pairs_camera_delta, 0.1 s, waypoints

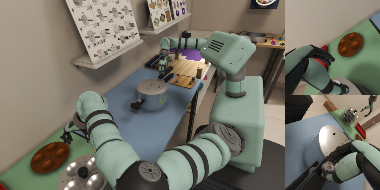R 140 -155 1132, 5 83 55, -44 52 -73, 19, tips 13 22 105, 20 54 105, 6 54 106. L -235 169 610, 5 83 56, 99 1 -11, 59, tips 12 -4 104, 18 -75 105, 3 -76 105. Base. Camera 685, -5 -83 -56

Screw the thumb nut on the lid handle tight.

R: position x=+0 y=+0 z=+1 rotation rx=+0.1 ry=-0.2 rz=+0.1 grip=+3 thumb thumb_x=+0 thumb_y=-2 thumb_z=+0 index index_x=+0 index_y=+2 index_z=+0 middle middle_x=+0 middle_y=+2 middle_z=+0 | L: position x=+0 y=+0 z=+0 rotation rx=-0.1 ry=-0.1 rz=+0.2 grip=+1 thumb thumb_x=+0 thumb_y=+0 thumb_z=+0 index index_x=+0 index_y=+0 index_z=+0 middle middle_x=+0 middle_y=+0 middle_z=+0 | base forward=+1 left=+1 turn_left=+0.0
